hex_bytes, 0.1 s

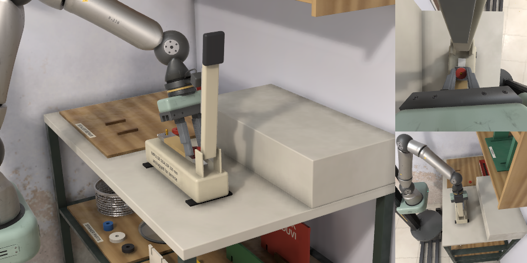R -27 545 1330, 19 94 -28, -82 0 -57, 25. Base. Camera 645, -1 36 93, 100 4 0

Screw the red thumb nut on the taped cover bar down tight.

8047FE8026FE7FEABEDC7800800800
